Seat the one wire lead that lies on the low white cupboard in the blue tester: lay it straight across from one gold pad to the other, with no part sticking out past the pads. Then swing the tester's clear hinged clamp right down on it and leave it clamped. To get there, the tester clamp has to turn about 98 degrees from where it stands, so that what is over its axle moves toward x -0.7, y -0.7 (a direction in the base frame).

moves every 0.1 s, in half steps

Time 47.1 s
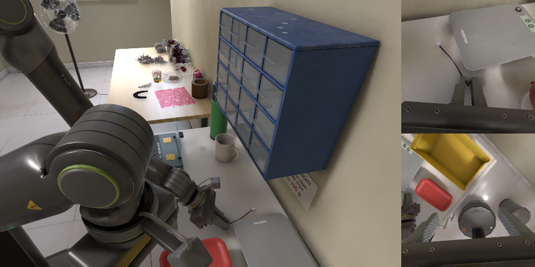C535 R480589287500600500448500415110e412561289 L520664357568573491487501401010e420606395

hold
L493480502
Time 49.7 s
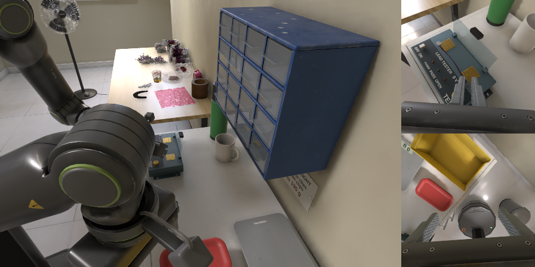C535 R480589287500600500448500414110e412561289 L465644421531573561589501454010e386603425

hold
hold
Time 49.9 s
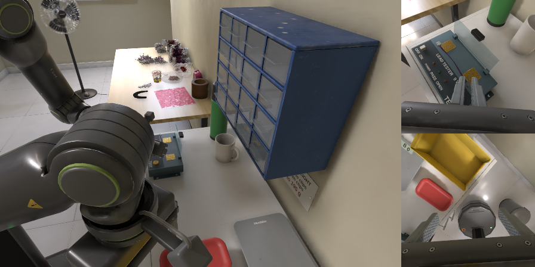C535 R480589287500600500448500414110e412561289 L465644421531573561589501454010e386603426

hold
hold
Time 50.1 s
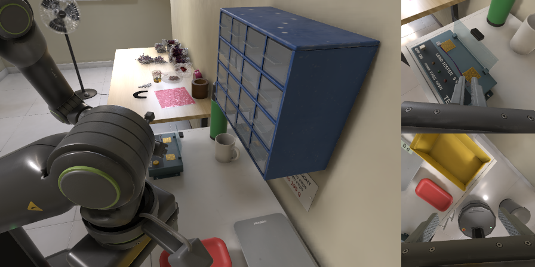C535 R480590287500600500448500415110e412561289 L465644420531573561589501454010e386603426

hold
L496498501
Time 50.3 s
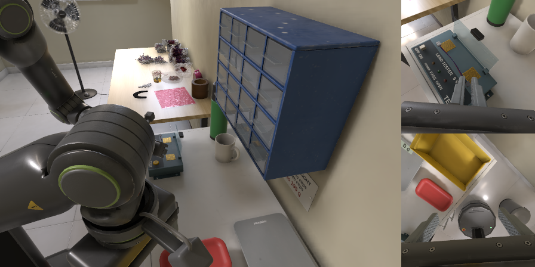C535 R480589287500600500448500415110e412561289 L465644421531573561589501454010e386603426

hold
L496498501
hold
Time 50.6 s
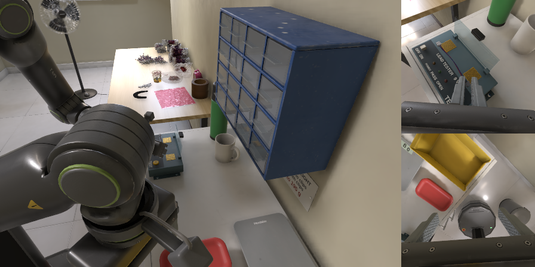C535 R480589287500600500448500414110e412561289 L465644421531573561589501454010e386603426

hold
hold
L505512510500498500500
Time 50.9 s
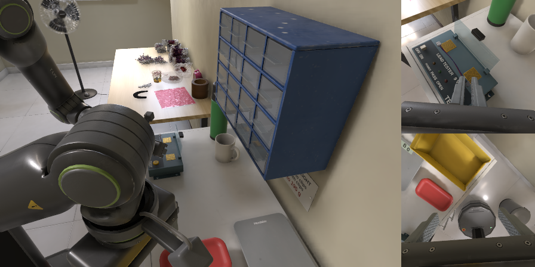C535 R480589287500600500448500414110e412561289 L465645421531573561589501454010e386603426

L512526521
L513532524500498500500
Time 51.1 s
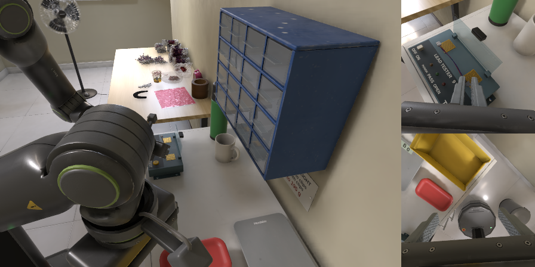C535 R480589287500600500448500415110e412561289 L467648424530573561589501455010e387602428

L512530521
L506524513
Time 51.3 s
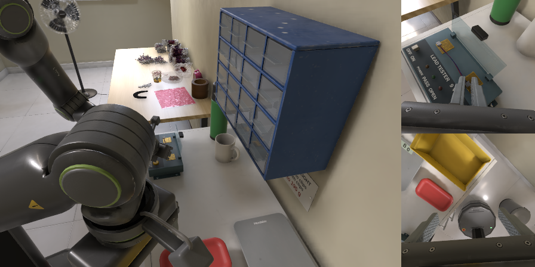C535 R480589287500600500448500414110e412561289 L468652426530573561590501456010e389602429

L501518504
hold
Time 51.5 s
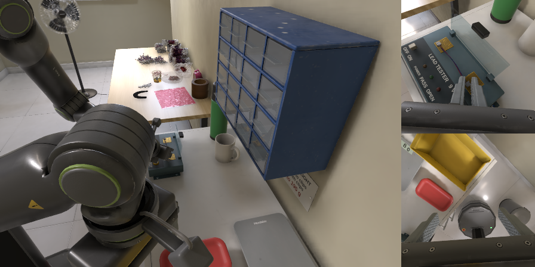C535 R480589287500600500448500414110e412561289 L468654426530573561590501456010e389602428

L498500499
hold
hold
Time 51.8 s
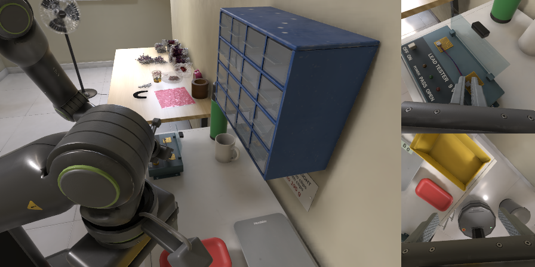C535 R480589287500600500448500415110e412561289 L468654426530573561590501455010e389602428

L498498499500500500512
hold
hold
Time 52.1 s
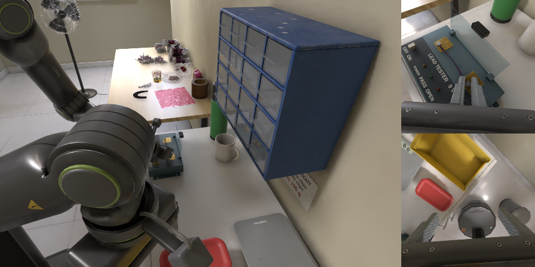C535 R480589287500600500448500415110e412561289 L468654426530573561590501455010e389602428

hold
hold
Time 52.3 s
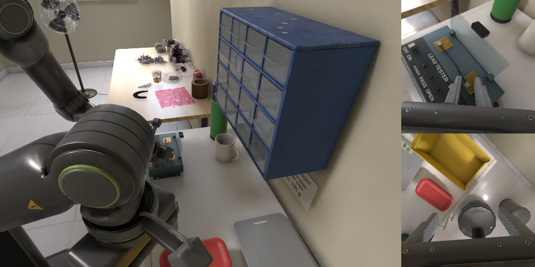C535 R480589287500600500448500415110e412561289 L468654426530573561590501455022e389602428

hold
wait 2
L494484498487488495500
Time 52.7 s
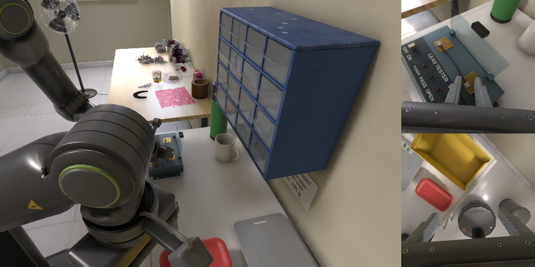C535 R480589287500600500448500415110e412561289 L468654426530573561590501455022e389602428

L493470495472476490500
L493464495466470488500
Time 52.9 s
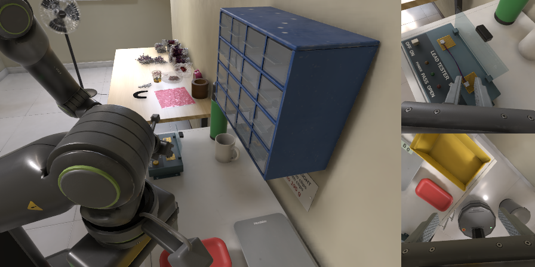C535 R480589287500600500448500415110e412561289 L468651426527578556593493464022e391599433

L494464494466470488500
L496462494464470487500
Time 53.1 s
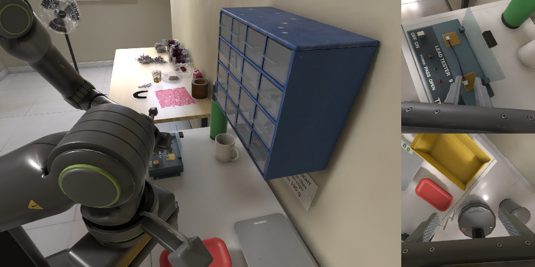C535 R480589287500600500448500414110e412561289 L468647425525584548596484477022e393595440

L496462494464470489500
L498460493464470489500
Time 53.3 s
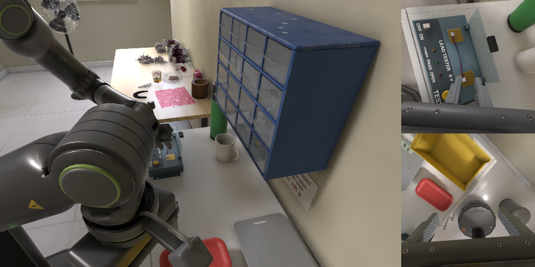C535 R480589287500600500448500414110e412561289 L467643425524589539597478490022e397588449

L501460496464468487492
L510462508464470487500
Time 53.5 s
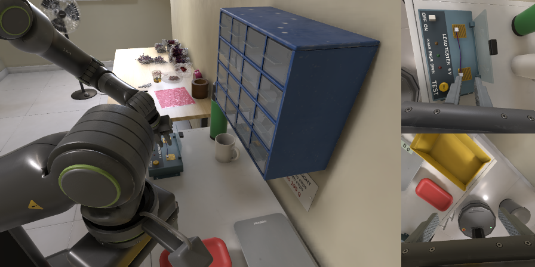C535 R480589287500600500448500414110e412561289 L468638424525592529596473506022e400579457

L522466521467474490500
L539478539480484495500
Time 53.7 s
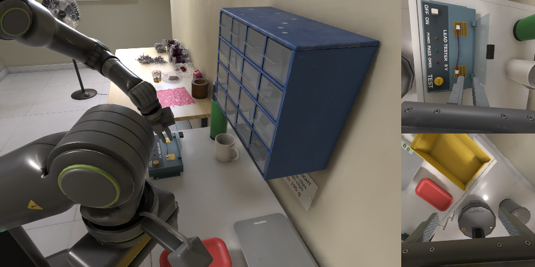C535 R480589287500600500448500414110e412561289 L470635426526595519594471519014e404566465

L553490553492492497500
L558496559
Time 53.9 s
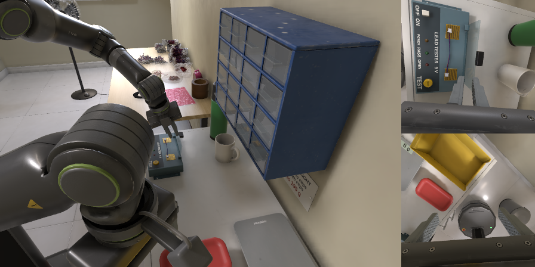C535 R480589287500600500448500415110e412561289 L476634432526595517593471523014e409558468

L556498558
L545506552
